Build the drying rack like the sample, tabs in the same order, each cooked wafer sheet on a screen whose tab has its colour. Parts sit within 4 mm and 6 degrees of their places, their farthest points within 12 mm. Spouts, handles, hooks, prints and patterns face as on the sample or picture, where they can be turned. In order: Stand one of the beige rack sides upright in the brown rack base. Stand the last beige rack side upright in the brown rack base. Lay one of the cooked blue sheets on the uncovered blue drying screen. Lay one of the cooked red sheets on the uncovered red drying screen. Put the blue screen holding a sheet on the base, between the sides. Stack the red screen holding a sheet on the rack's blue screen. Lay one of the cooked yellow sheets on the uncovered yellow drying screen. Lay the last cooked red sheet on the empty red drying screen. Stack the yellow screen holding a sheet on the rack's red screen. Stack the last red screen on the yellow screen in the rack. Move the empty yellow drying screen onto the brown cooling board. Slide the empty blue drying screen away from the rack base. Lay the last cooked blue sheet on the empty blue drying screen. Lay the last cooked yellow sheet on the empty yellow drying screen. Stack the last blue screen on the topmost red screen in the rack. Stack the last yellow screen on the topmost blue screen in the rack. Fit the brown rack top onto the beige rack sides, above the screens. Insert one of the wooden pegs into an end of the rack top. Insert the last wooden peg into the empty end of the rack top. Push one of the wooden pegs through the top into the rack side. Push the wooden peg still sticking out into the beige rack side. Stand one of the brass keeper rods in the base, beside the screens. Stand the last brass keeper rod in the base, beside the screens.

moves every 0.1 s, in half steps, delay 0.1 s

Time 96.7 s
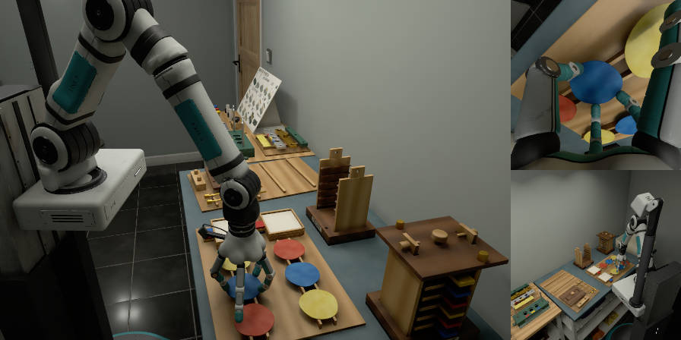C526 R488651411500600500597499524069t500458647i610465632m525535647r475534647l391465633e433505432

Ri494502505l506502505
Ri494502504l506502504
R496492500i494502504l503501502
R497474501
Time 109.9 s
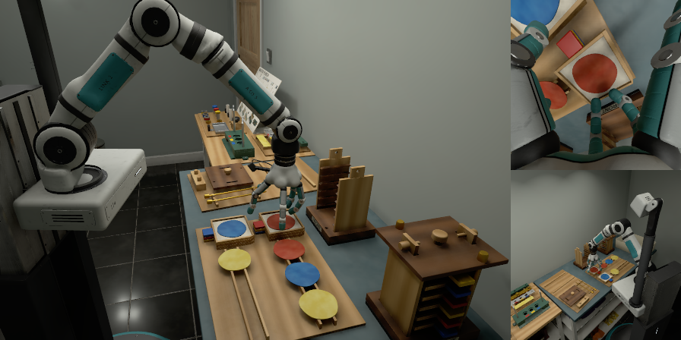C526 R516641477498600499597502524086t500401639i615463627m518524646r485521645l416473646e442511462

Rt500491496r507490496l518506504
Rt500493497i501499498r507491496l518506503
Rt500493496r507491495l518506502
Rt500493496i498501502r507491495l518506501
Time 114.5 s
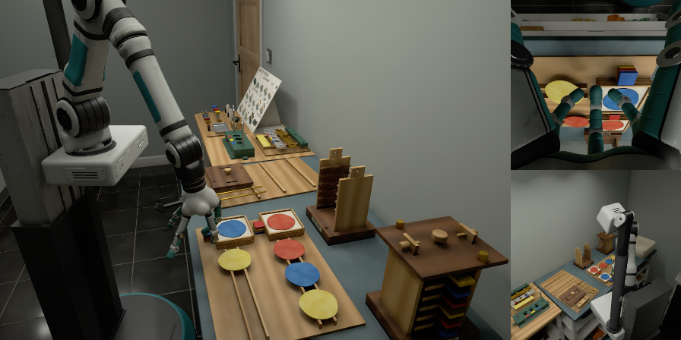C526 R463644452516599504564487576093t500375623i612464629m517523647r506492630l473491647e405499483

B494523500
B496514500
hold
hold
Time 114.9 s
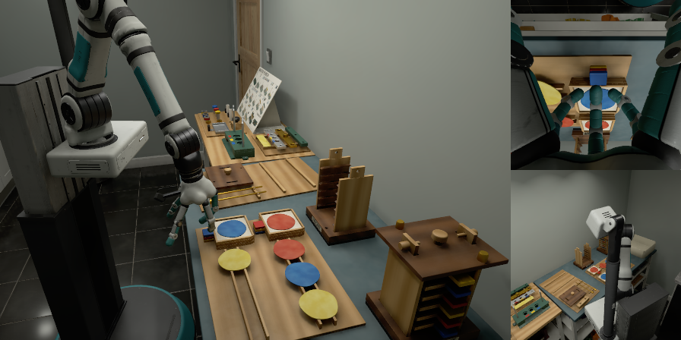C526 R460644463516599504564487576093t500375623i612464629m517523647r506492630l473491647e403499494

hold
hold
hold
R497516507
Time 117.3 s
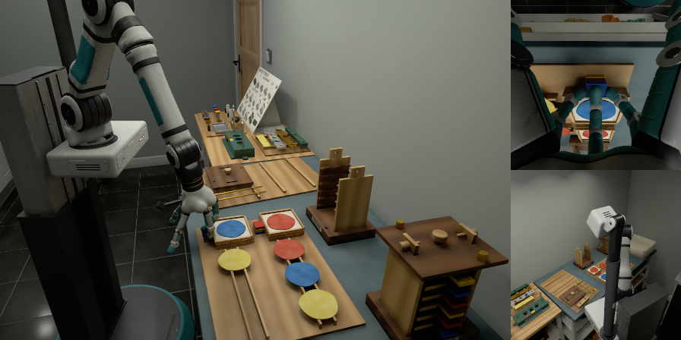C526 R460651464516599503564487576087t500375623i612464629m515517646r504494633l480491647e407502492

Rm489490493
Rl512509494
hold
hold
R498484499501500496500
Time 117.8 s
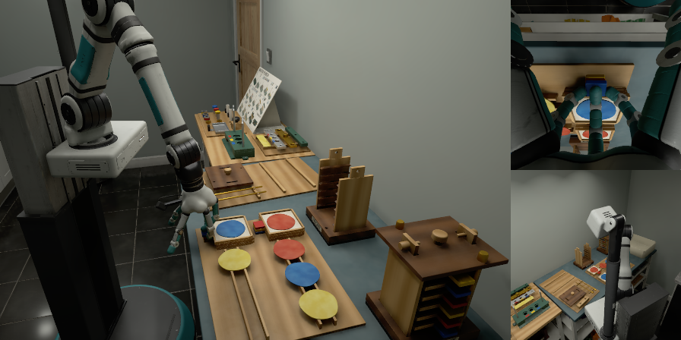C526 R460651464516599503564487576086t500375623i612464629m515516646r504494633l480491647e407502492

R496470499502500494500
R496466500502500494500
R497470501502500494500r500500501
R497480501
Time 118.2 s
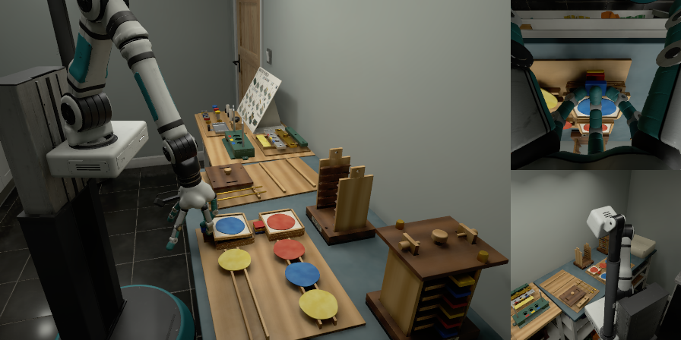C526 R460647464519598504563485576087t500375623i612464629m515516646r504494633l480491647e404499493

R498492499r501501502
hold
Rr500502502
R500496500
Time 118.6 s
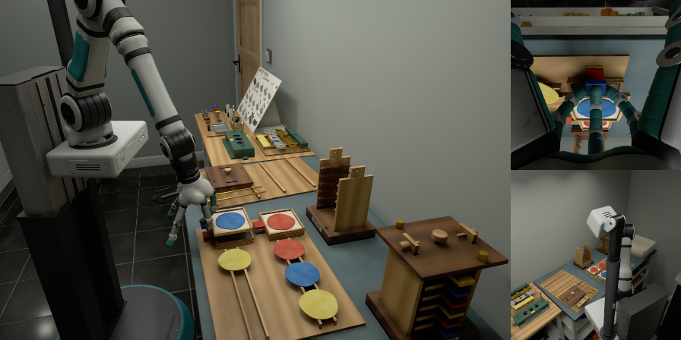C526 R460644464520598505563483576087t500375623i612464629m515516646r505494633l480491647e402498494

R504486501498500499500
R512478502496500499500
R533482502496500499500
R555492502
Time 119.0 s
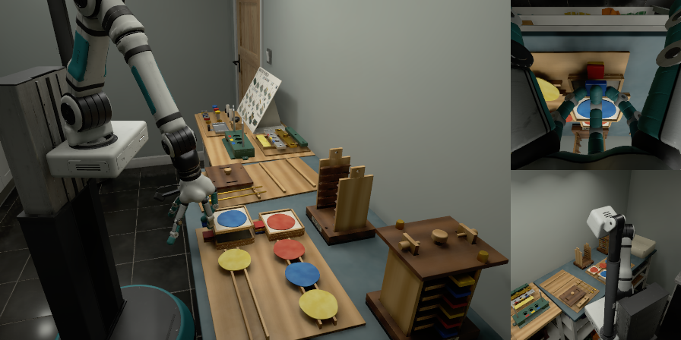C526 R461642464520598503563484576087t500375623i612464629m515516646r505494633l480491647e401497496

R569500503
R578502504
R581500506500500500500
R581500506499500502500
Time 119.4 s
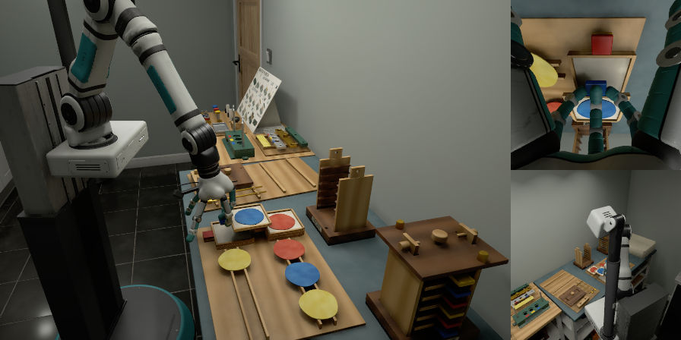C526 R473642465520598503563485576087t500375623i612464629m515516646r505494633l480491647e408501495

R581500506
R580500505
R580498505500500500500
R577498506
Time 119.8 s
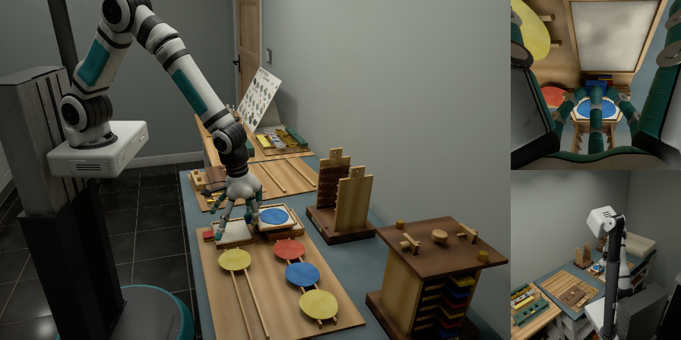C526 R492642466519598502563486576087t500375623i612464629m515516646r505494633l480491647e418507495

R570502508
R558504510
R546502509
R531500508
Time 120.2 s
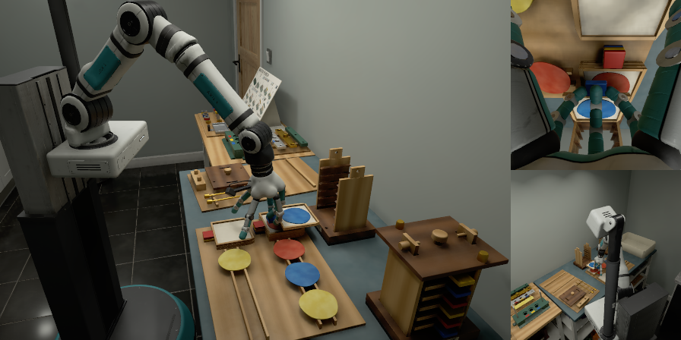C526 R509643468518598502563487576087t500375623i612464629m515516646r505494633l480491647e426514495

R516500504
hold
hold
hold
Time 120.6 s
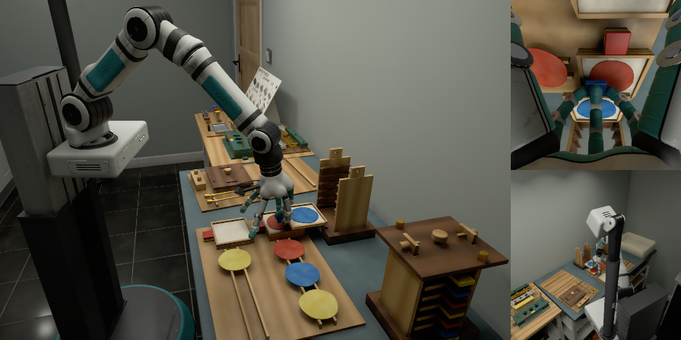C526 R514644469518598502563487576087t500375623i612464629m515516646r505494633l480491647e429517496

R506498502
R517498506
R524498509
R527498508
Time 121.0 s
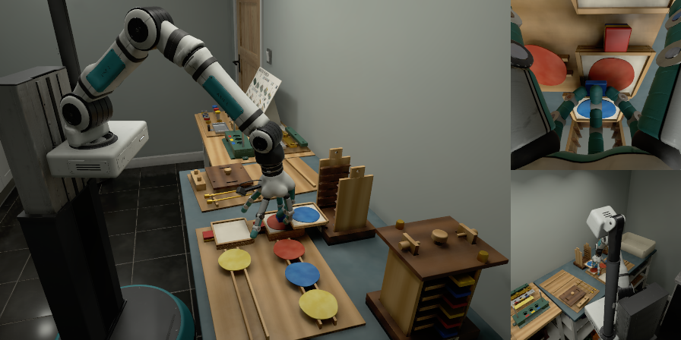C526 R516643470518598502563486576087t500375623i612464629m515516646r505494633l480491647e430517496

R529498507
R533498508
R541498511
R551498513
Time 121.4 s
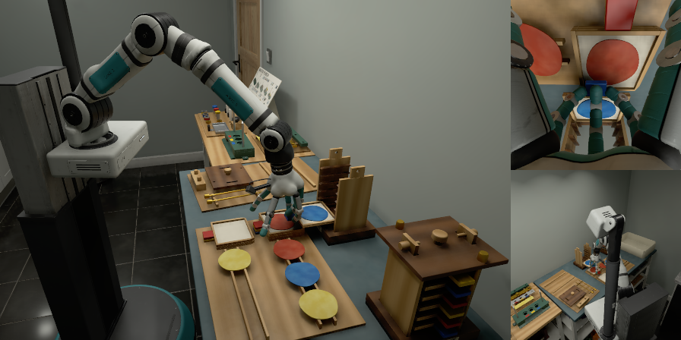C526 R522644472518598502563487576087t500375623i612464629m515516646r505494633l480491647e433521497

R557498513
R559498514
R555498513
R547500512
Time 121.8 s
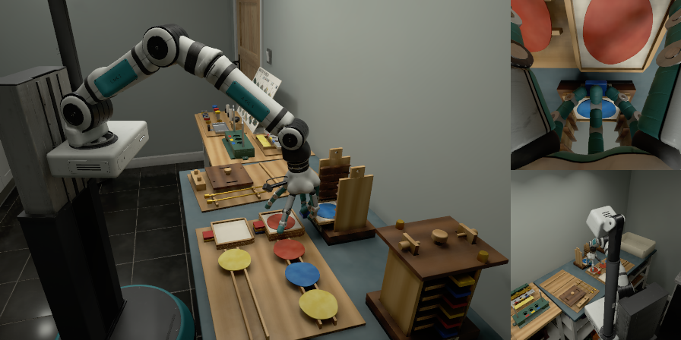C526 R535644475518598502563487576087t500375623i612464629m515516646r505494633l480491647e439529498

R531502508
R518506505
hold
R500500500
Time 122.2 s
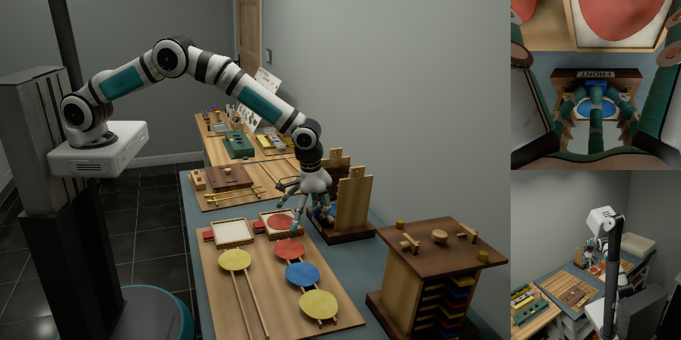C526 R542645477518598502563487576087t500375623i612464629m515516646r505494633l480491647e443535499

hold
R498498499
Rm503505499r501498495l495499500
Rm504506499l493498499
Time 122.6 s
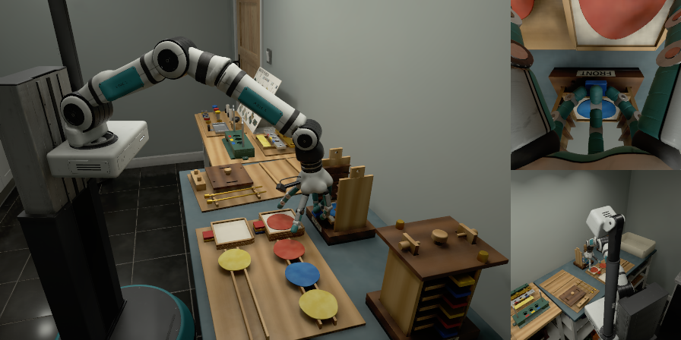C526 R543645477518598502563486576087t500375623i612464629m515516646r505494633l480491647e444536499

Rm505506499r501497495l493498499
Rm504506500r500499498l492497500
Rm500503501r500500501l497500500
Rm498501501l500501500
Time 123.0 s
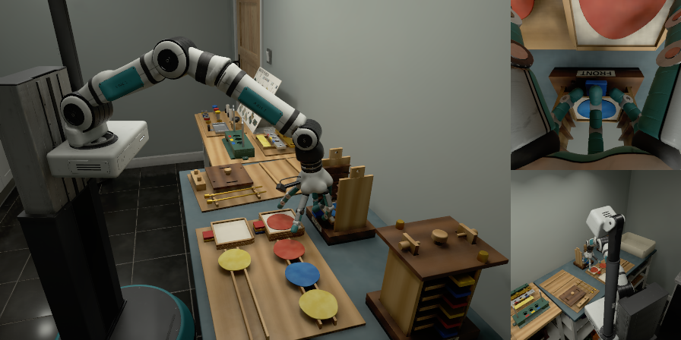C526 R543645477519598502563486576094t500375623i612464629m520523645r506492628l472489646e444536499

hold
hold
Rm499499500
hold
hold
Rm497497500l504502500
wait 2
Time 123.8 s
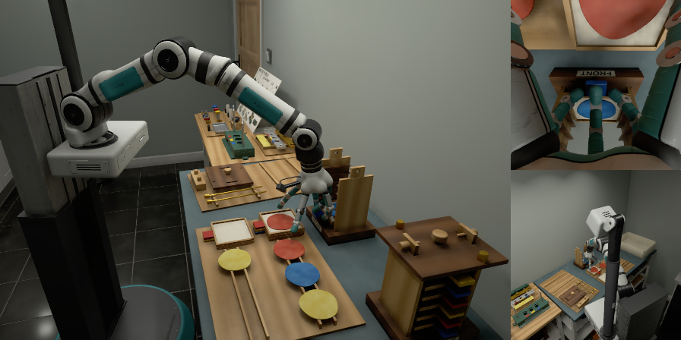C526 R543645477519598502563486576092t500375623i612464629m517522646r506492630l474491646e444536499

hold
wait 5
Rm497496500l504502500
hold
Rm496495500l504502500
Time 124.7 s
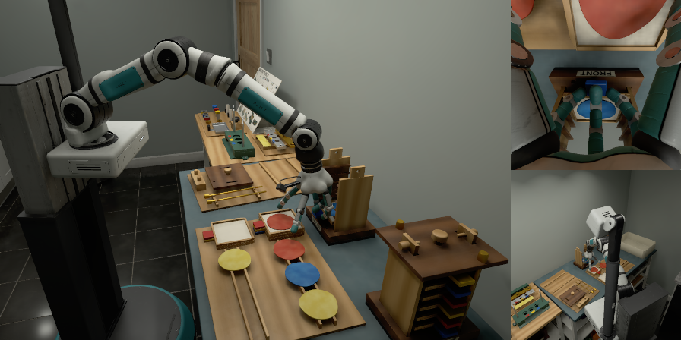C526 R543645477519598502563486576090t500375623i612464629m515519647r506492630l478492647e444536499

Rm494493499l506503499
Rm493493499l509504498
Rm492492497l511505497
Rm490491495l512506495
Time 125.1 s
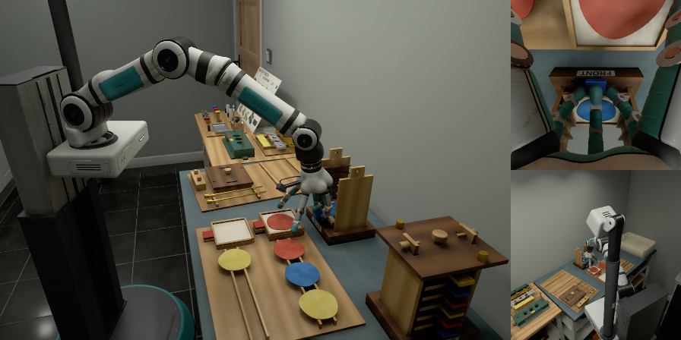C526 R543645477519598502563486576089t500375623i612464629m514518649r506492630l479492649e444536499

Rm490492494l513507493
Rm490494494l511508494
hold
hold
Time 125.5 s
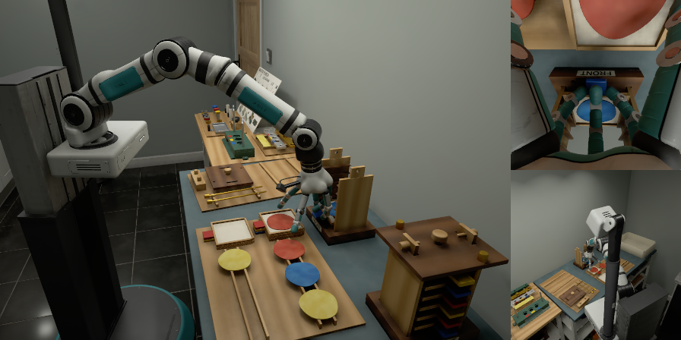C526 R543645477519598502563486576089t500375623i612464629m514518649r506492630l479492649e444536499

hold
R500498500
hold
R500500500
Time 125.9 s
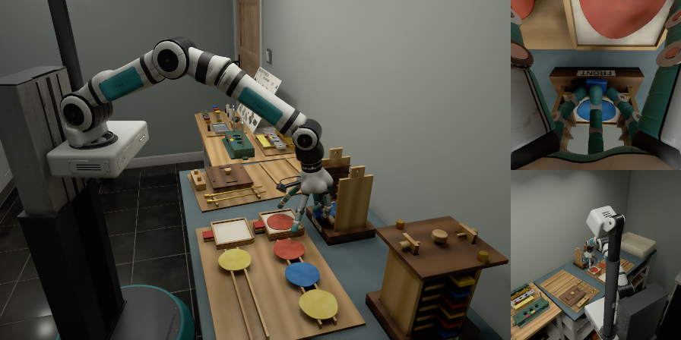C526 R543645477519598502563486576089t500375623i612464629m514519648r506492630l479493648e444536499

R500500500
hold
hold
Rm502502500l495498500
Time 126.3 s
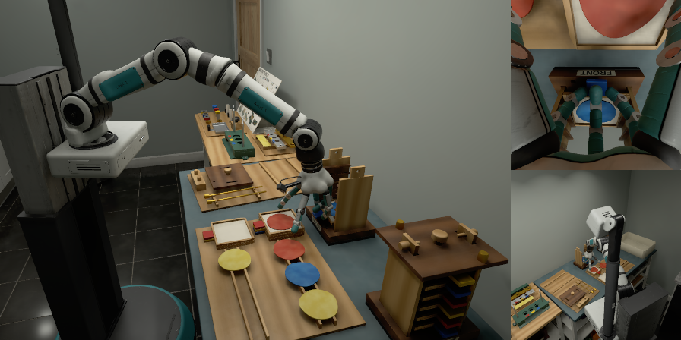C526 R543645477518598502563486576089t500375623i612464629m514519648r506492630l479493648e444536499

Rm503504500l492497500
Rm503505500
Rl494498500
Rm500501500l499500500
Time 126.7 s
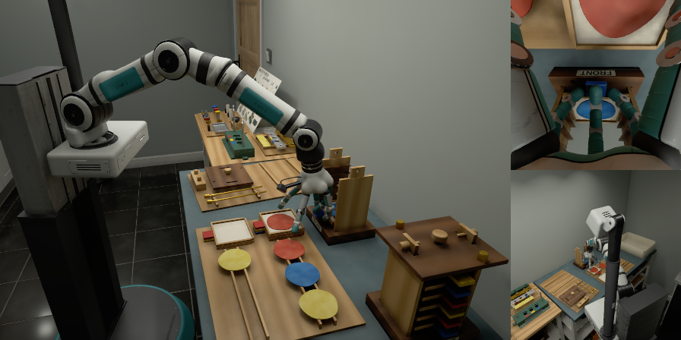C526 R543645477518598502563486576092t500375623i612464629m517522648r506492630l473491648e444536499

Rm499499500l502501500
hold
Rm499499499l502501499
Rm500500499l500500499
hold
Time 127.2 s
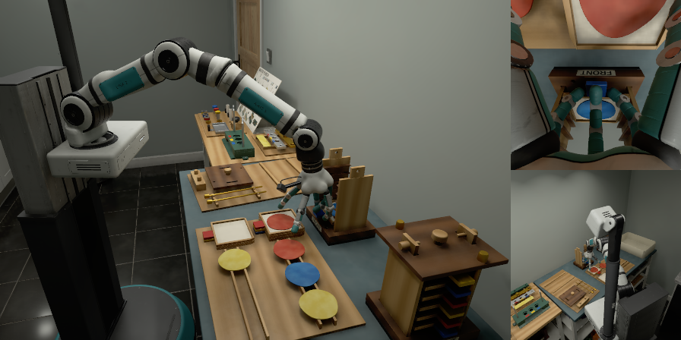C526 R543645477519598502563486576092t500375623i612464629m516522647r506492630l474491647e444536499

Rm501501499l499500499
hold
Rm497496499l505502499
Rl505502500
Rm497496500
hold
Rm498497500l503501499
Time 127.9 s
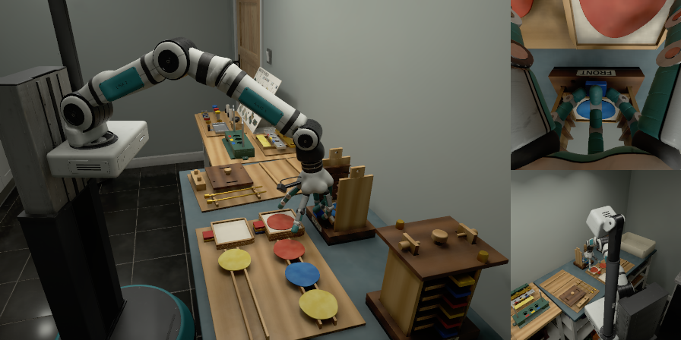C526 R543645477519598502563486576090t500375623i612464629m514520647r506492630l477492647e444536499

Rm497496499l505502499
Rm496494498l506502498
Rm495494497l507503498
Rm494494496l507503497
Rl508504496
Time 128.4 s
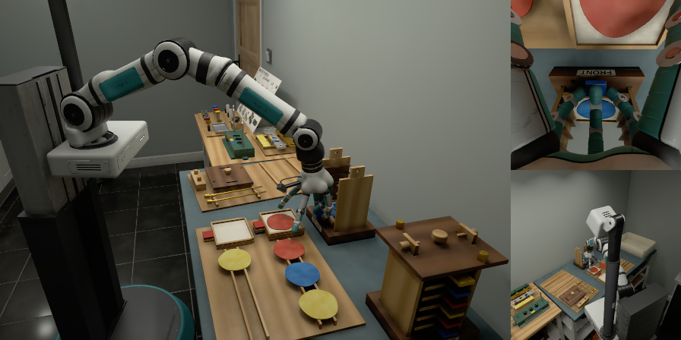C526 R543645477519598502563486576089t500375623i612464629m514518647r506492630l478492647e444536499

hold
hold
R496498500
R494498500
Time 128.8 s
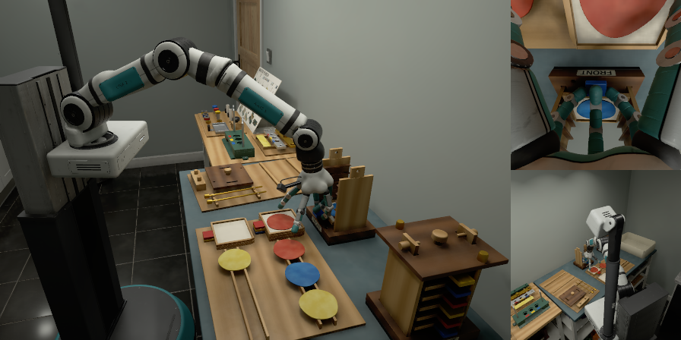C526 R543645477519598502563486576089t500375623i612464629m514518647r506492630l479492647e444536499

R492498499
R492498499
R494498498
R496498499
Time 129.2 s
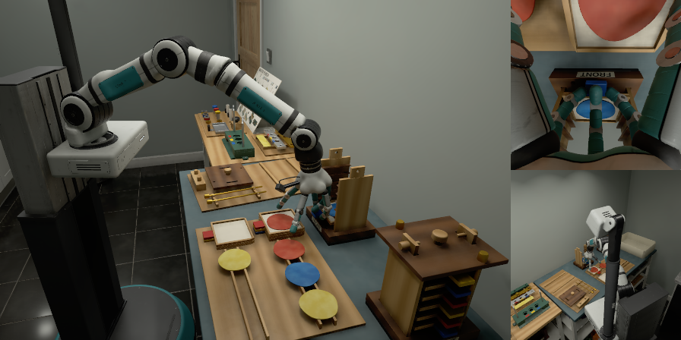C526 R542645477519598502563486576089t500375623i612464629m514518647r506492630l479492647e443535499

hold
hold
Rm503504500l495498500
Rm505507500l492497500
Rm505507499l492498499
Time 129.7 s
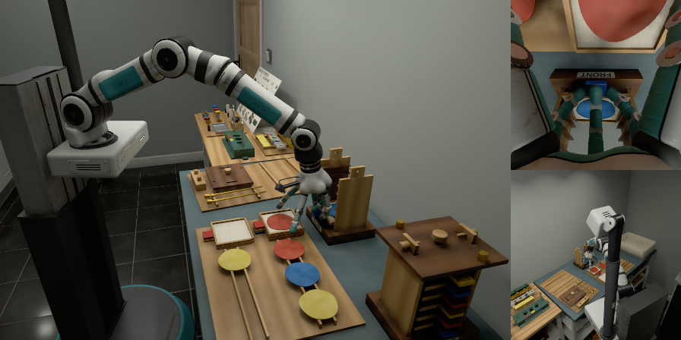C526 R542645477519598502563486576089t500375623i612464629m514518647r506492630l479492647e443535499

Rm503505500l495499500
Rm500501500l499500500
Rm498498500l502501501
Rm498498500
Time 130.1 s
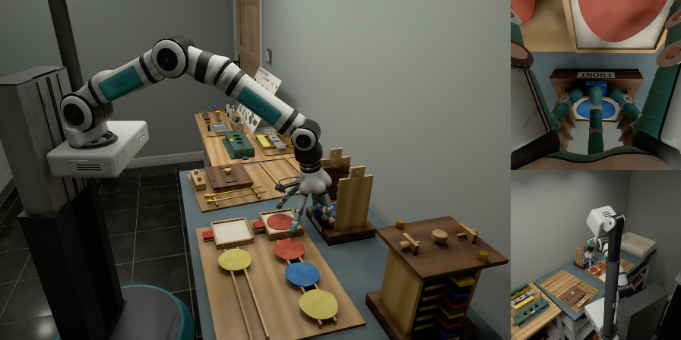C526 R542645477518598502563486576094t500375623i612464629m519524647r506492630l472490647e443535499

Rl502501500
hold
hold
R482486495
R462476492l499500500
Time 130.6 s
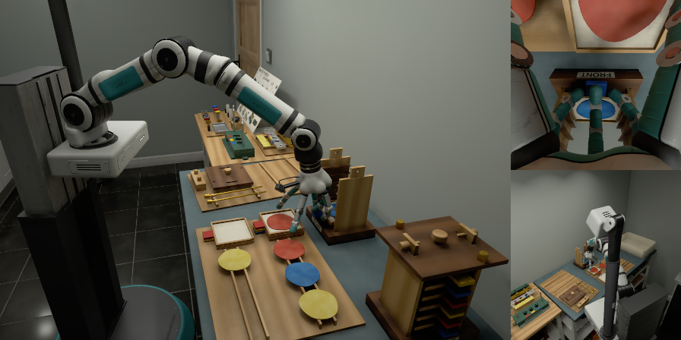C526 R542645477519598502563486576092t500375623i612464629m517523646r506492630l474491647e443535499

R435472486
R412478483502500501500
R391492484501500503500
R380508490500498504500
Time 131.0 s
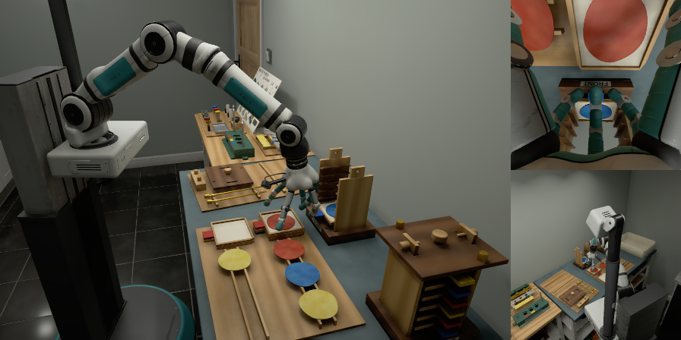C526 R530640474519598503563486576092t500375623i612464629m517523646r506492630l473491647e436523498

R380514494500498504500
R391512499
R414508501501500503500
R442506501
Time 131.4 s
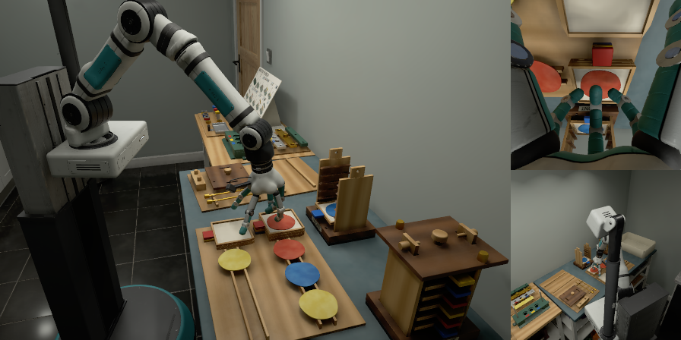C526 R505643472517599503563487577092t500375623i612464629m517523646r506492630l473491647e424512497

R470502499501500503500
R491500501
hold
hold
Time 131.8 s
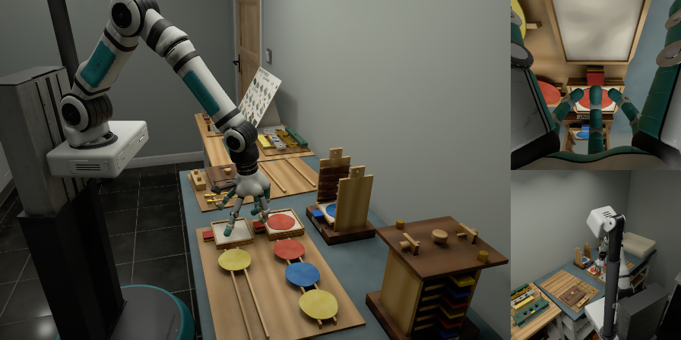C526 R497644473516599504563487576092t500375623i612464629m517523646r506492630l473491647e421509497

R498516499
R498534499
R498536499499502502500
R498526499
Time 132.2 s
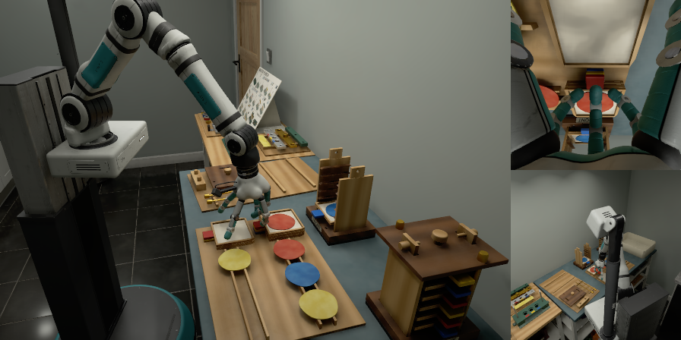C526 R497648473515599504563487577092t500375623i612464629m517523646r506492630l473491647e423511496

R498512499
R498502499
hold
hold
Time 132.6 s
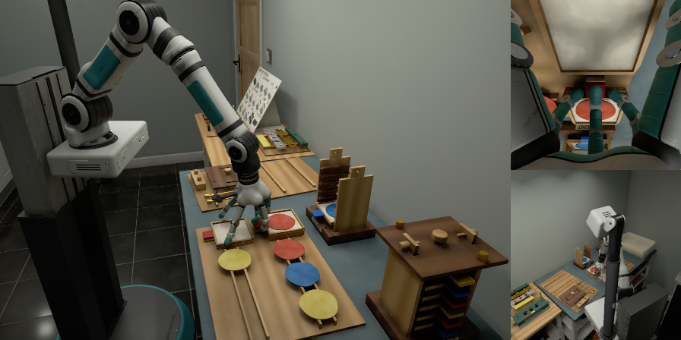C526 R497651473515599503564488576092t500375623i612464629m517523646r506492630l473491647e425513496

Rm495494500r498502503l508503500
Rm494492499l509503500
Rm492490496r499502503l513504496
Rm491488493l516505492
Rm490488492l515506492
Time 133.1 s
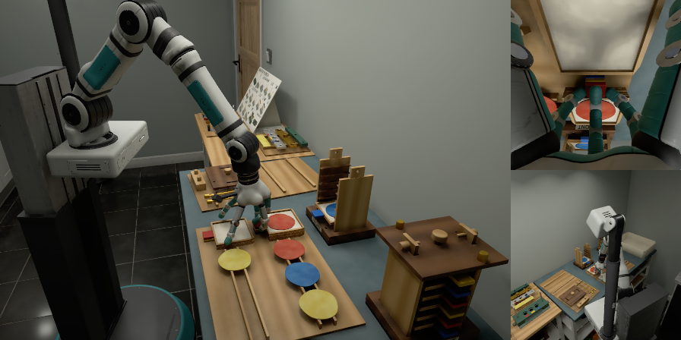C526 R497651473515599503564488576087t500375623i612464629m514518647r504494632l478492648e425513496

Rl513507493
Rm489490493l512508494
hold
hold
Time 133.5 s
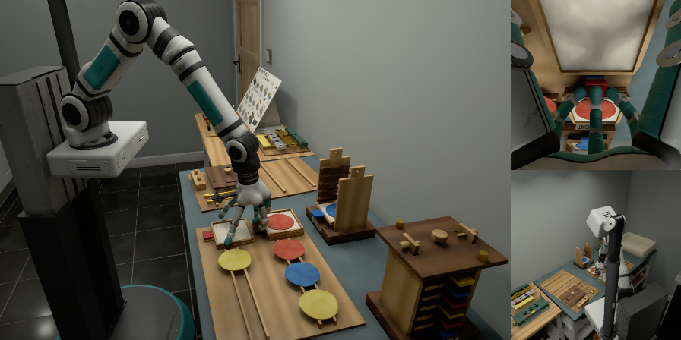C526 R497651473515599503564488576086t500375623i612464629m515516646r504494633l480491647e425513496

R498484499501500496500
R498470499502500494500
R496466499502500494500
R496470500502500494500
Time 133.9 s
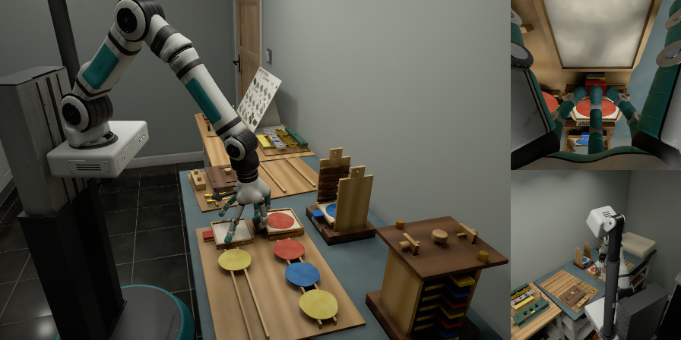C526 R497648472517598504564486576086t500375623i612464629m515516646r504494633l480491647e423511496

R498480499
Rr499501501
hold
hold
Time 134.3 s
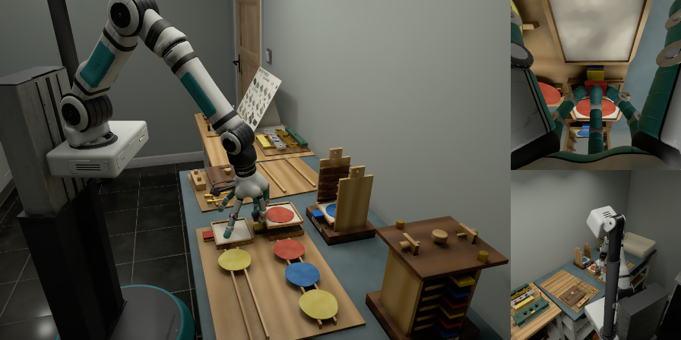C526 R497644472519598505563484576087t500375623i612464629m515516646r504494633l480491647e421509497

R501484498497500497500
R508472495496500494500
R525464486498500499500
R541468477499500504500
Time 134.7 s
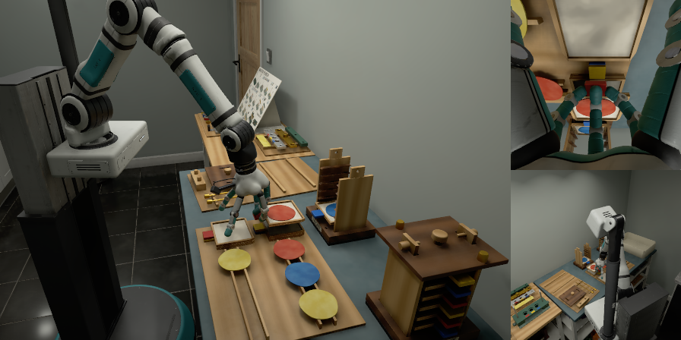C526 R498642472521598503563484576086t500375623i612464629m515516646r504494633l480491647e419507497

R552476481499500504500
R552486492
R544494502
R532500506500500500500
